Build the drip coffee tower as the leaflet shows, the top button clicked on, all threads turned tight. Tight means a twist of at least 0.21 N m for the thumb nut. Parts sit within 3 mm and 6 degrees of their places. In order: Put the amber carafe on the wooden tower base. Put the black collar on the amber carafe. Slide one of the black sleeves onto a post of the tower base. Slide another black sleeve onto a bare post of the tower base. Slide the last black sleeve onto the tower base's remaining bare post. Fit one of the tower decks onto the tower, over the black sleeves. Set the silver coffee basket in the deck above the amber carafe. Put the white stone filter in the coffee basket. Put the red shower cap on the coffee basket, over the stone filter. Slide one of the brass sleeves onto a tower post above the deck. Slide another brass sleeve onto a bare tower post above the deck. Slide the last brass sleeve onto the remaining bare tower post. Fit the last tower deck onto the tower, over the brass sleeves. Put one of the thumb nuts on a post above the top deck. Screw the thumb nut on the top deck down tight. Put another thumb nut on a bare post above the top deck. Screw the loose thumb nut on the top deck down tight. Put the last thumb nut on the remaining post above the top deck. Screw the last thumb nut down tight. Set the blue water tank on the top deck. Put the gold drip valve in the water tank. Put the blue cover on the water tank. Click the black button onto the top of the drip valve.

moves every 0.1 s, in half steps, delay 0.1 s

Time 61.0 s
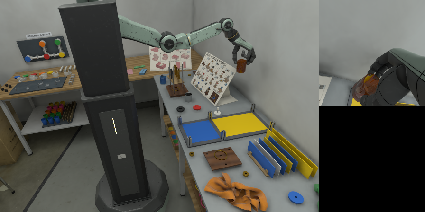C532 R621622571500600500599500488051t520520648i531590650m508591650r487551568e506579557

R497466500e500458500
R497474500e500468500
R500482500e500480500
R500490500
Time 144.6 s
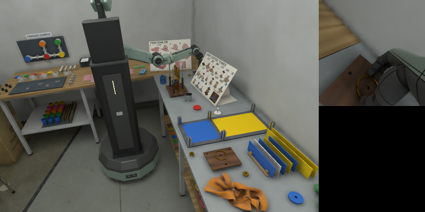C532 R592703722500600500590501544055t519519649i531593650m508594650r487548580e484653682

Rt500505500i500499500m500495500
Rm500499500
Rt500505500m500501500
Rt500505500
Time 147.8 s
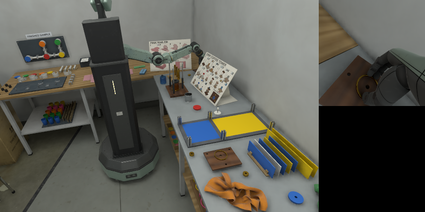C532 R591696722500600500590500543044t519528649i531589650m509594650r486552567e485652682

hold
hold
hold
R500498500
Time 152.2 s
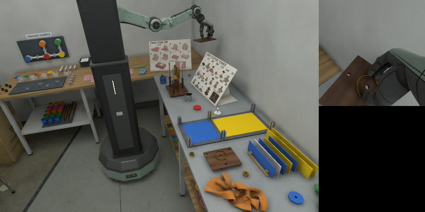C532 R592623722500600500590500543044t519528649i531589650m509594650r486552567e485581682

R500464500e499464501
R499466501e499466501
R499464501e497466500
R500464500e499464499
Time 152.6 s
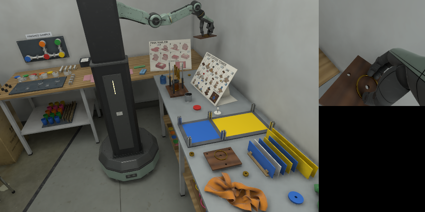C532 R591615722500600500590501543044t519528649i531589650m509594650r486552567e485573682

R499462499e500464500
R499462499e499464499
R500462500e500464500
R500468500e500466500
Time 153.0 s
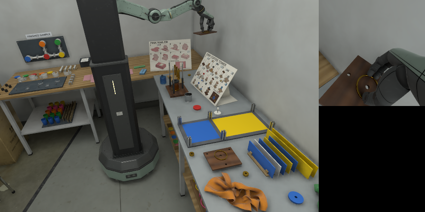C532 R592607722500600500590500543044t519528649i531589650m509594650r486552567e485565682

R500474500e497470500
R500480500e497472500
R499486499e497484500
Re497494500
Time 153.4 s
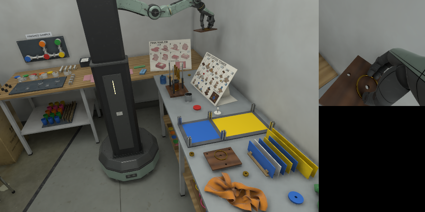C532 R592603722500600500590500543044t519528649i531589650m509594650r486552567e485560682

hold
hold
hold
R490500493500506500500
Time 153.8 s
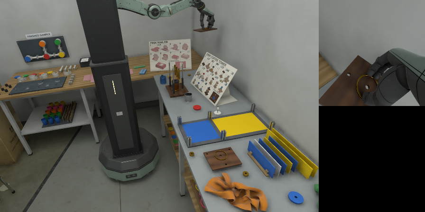C532 R592603722500600500590501543044t519528649i531589650m509594650r486552567e485560682

R480506480500514500500
R466512466500522500500
R456516456500530500500
R449520449500534500500
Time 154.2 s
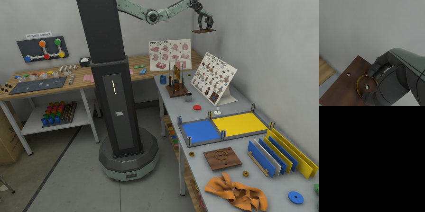C532 R585606716500600500596500528044t519528649i531589650m509594650r486552567e478573680

R446520446500536500500
R448522445499538501500
R448522445499538501500
R448522445499536501500
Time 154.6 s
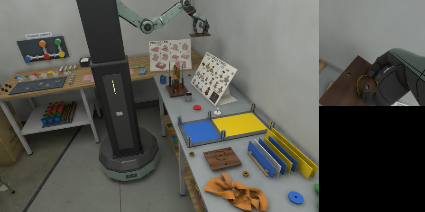C532 R573610704501600500600499501044t519528649i531589650m509594650r486552567e467587677

R445522445499536501500
R445522445499538501500
R446522444499538501500
R448522445499538501500
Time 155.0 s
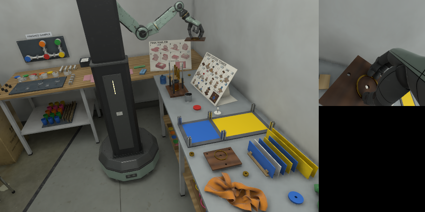C532 R562615691501600500596499473044t519528649i531589650m509594650r486552567e457597675

R448522445500538503500
R448524445500536503500
R446524444497536503500
R445522445497538503500
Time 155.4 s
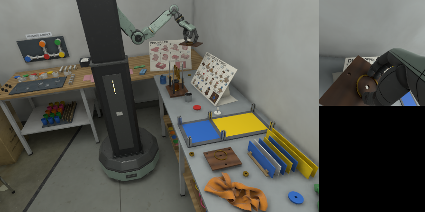C532 R550621679500600500585500447044t519528649i531589650m508594650r486552567e448603672

R446522446499538501500
R448522445499538501500
R446522444499538501500
R446522444499538501500
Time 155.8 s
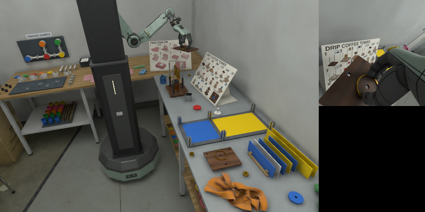C532 R538625667500600500566500425044t519528649i531589650m509594650r486552567e440608669

R446524444500538503500
R448522445500536503500
R448522445499536501500
R455520449499534501500
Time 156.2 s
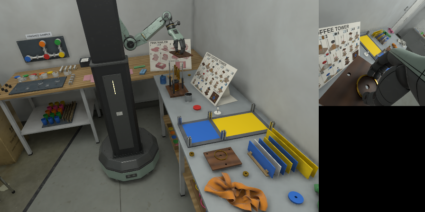C532 R526630655500600500543500410044t519528649i531589650m509594650r486552567e434611665

R460518458499528501500
R472518472499520501500
R484520484500512500500
R494518494
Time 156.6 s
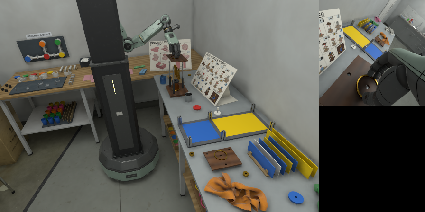C532 R520635649500600500528500404044t519528649i531589650m509594650r486552567e430613663

R499516499
R500510500499500501500
hold
hold
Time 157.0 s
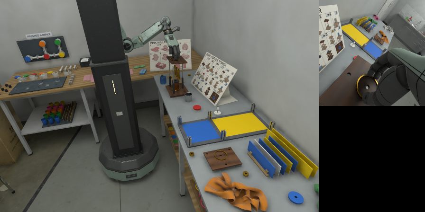C532 R520637648499600500528500404044t519528649i531589650m509594650r486552567e429613663

R499510501500502494500
R497520503501504490500
R494522503503504489500
R494518503501504490500
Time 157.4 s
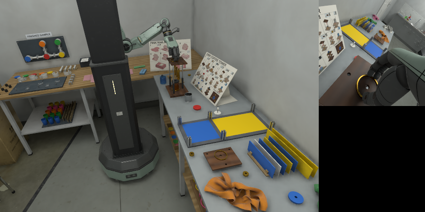C532 R520640649505600501525500403044t519528649i531589650m509594650r486552567e425614663

R496516501500502494500
R500512500
R501512499
R500510500
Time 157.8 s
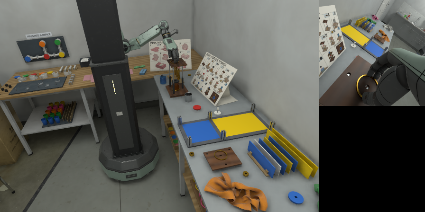C532 R519644649507600501525499403044t519528649i531589650m509594650r486552567e423615663

R500506500
hold
hold
hold
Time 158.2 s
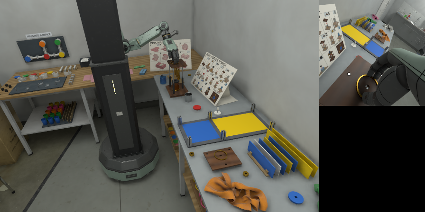C532 R519645649507600501525499403044t519528649i531589650m509594650r486552567e423615663

R500512500
R500528500
R497538500
R499540501
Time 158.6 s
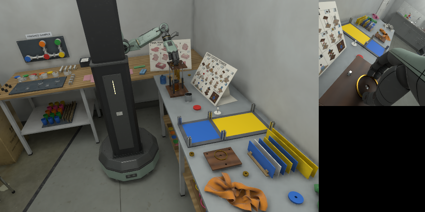C532 R519650649507600501525499403044t519528649i531589650m508594650r486552567e422615662

R500542500
R500542500
R500542500
R499544499
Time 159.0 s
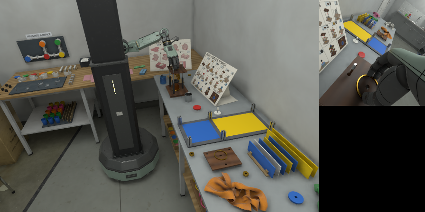C532 R520659649507600501525499403044t519528649i531589650m508594650r486552567e420616662

R497542500
R499542501
R501542499
R500542497
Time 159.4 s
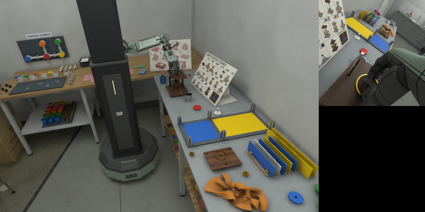C532 R519669649507600501525499403038t520531648i530579648m508596651r486552567e419616662

R500538497
R500534497
R500524497
R500516497
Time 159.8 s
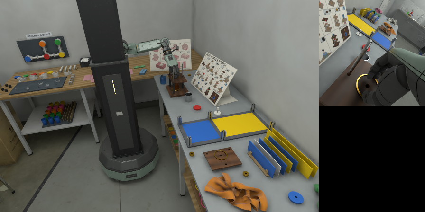C532 R519677649507600501525499403038t520531648i530579648m508596651r486552567e419616662

hold
hold
hold
R501500499
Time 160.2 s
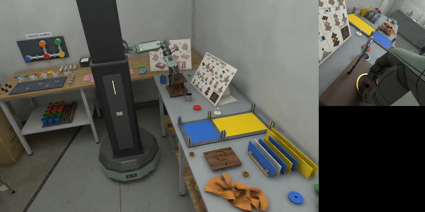C532 R519677649507600501525499403038t520530648i530579648m508596651r486552567e419616662

hold
R501500499
hold
Rt501520494i500501500r500499501
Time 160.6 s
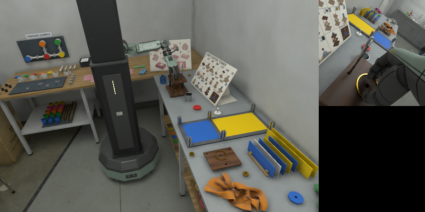C532 R519677649507600500525499403038t520531648i530579648m508596651r486552567e419616662

R503502497t501510497i500505501m499489497r500498504
R501504496t500496500i501510502m500494499r500497509
Rt500490500i501512501m500497499r500500508
Rt500489501i501508501r500499507
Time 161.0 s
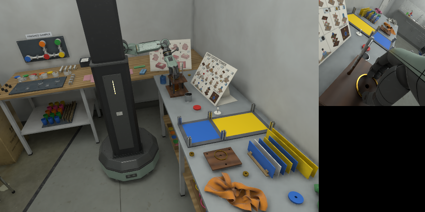C532 R519677649508600500525499403044t520527648i530586649m508593650r487550575e419616662

Rt499490501i501508501r500499505
Ri501508501
Rt500499500i501509501
Rt500502500i501510501m500497500
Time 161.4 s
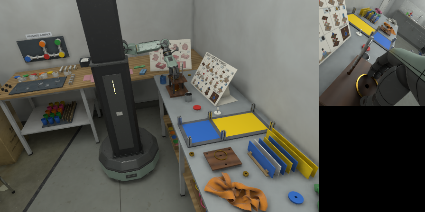C532 R519677649508600500525498403055t519517649i530588649m508595650r487549580e419616662

R501500499i501511501
R501494499m500496500
R501482499i501509501
R500460500i500497500m500499500
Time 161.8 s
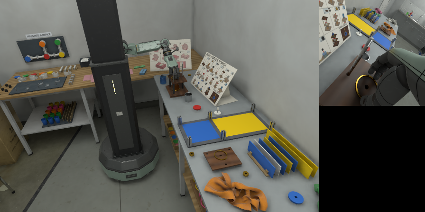C532 R519676649508600501525499403056t519519649i531598650m508591650r487549580e419616662

R500438500i499495500m500501500
R500420500i499495500
R500408500
R500406500m500501500
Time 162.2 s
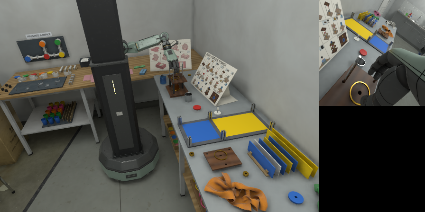C532 R519659649508600501525499403054t519519649i530593650m508592650r487549580e419616662

R501414501
R501428501
R500448500
R500468500
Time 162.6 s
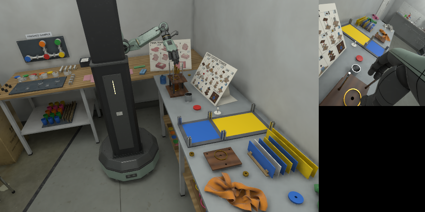C532 R519643649508600501525499403054t519519649i530593650m508593650r487549580e423615663

R500486500
hold
hold
hold
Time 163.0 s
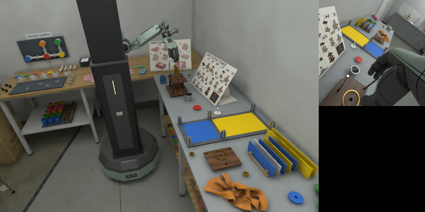C532 R519642649507600501525499403054t519519649i530593650m508593650r487549580e424615663

B497500500
B489500500
R500500497 B480500500
B471500500
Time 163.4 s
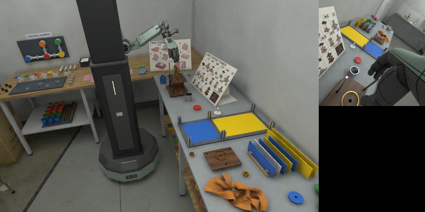C532 R520642645508600500525498403054t519519649i530593650m508593650r487549580e425615658

B463500499
B456500499
B450500499
B446500500
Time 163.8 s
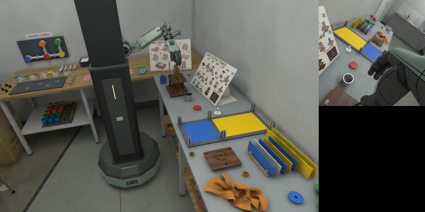C532 R523642626507600501524499403054t519519649i530593650m508593650r487549580e428615640

B442500500
B440500499
B440500499
B440500499
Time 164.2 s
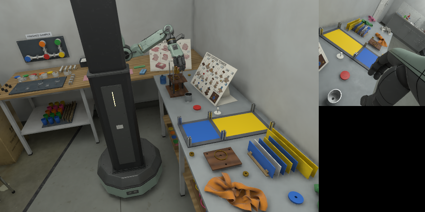C532 R528642600507600501524499403054t519519649i530593650m508593650r487549580e432615614

B442500499
B446500499
B451500500
B457500500
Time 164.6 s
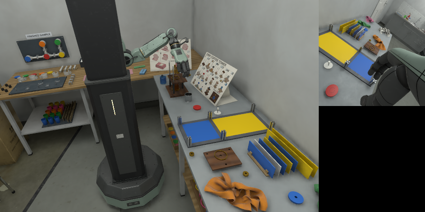C532 R532642576507600501524499403054t519519649i530593650m508593650r487549580e437615591

B463500500
B471500500
B480500500
B489500499
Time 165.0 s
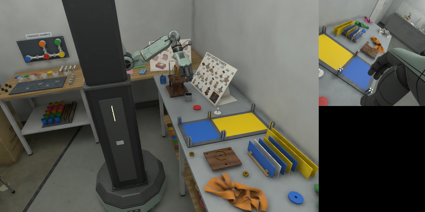C532 R534642563507600501524499403054t519519649i530593650m508593650r487549580e439615577

hold
hold
hold
hold
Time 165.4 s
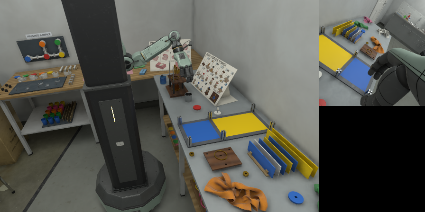C532 R534642562508600501524499403054t519519649i530593650m508593650r487549580e439615577

hold
R501510507500494500500t500499500m500501500
R503520523500488500500t500496500i500504500m500504500
R504534538499480501500t500494500i500505500m500506500
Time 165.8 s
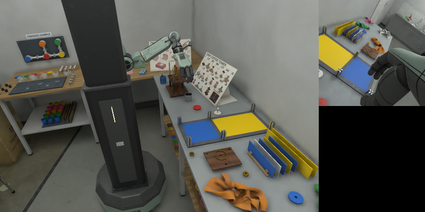C532 R535644564507600501528499404056t519519649i530594650m508594650r487549580e438615577

R507546549500472503500
R510554558500468503500
R510558561500466503500
R510558561500464503500
